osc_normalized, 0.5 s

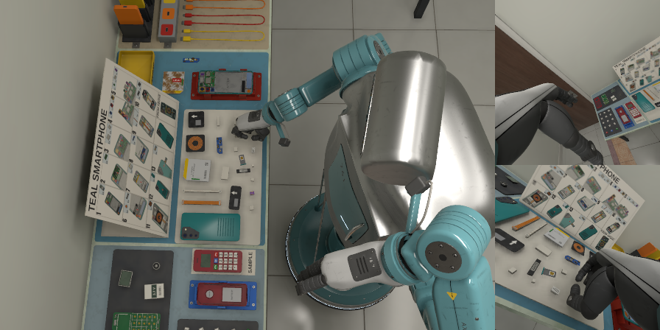R 297 -283 866, 5 10 -99, 91 -42 0, 1, tips 17 35 106, 18 59 108, 7 43 74. L 256 198 1483, 0 0 -100, -100 0 0, 96, tips 15 12 123, 21 -106 124, 4 -106 125. Base. Camera 387 268 2296, -4 -32 -95, -97 24 -4

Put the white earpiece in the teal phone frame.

[-0.029, 0.074, -0.073, 0.000, 0.000, 0.000, 0.97, 0.000, 0.000, 0.000, 0.000, 0.000, 0.000, 0.000, 0.000, 0.000, 0.000, 0.000, 0.000, 0.000, 0.000, 0.000, -1.00, 0.000, 0.000, 0.000, 0.000, 0.000, 0.000, 0.000, 0.000, 0.000, 0.000, 0.000, 0.000]
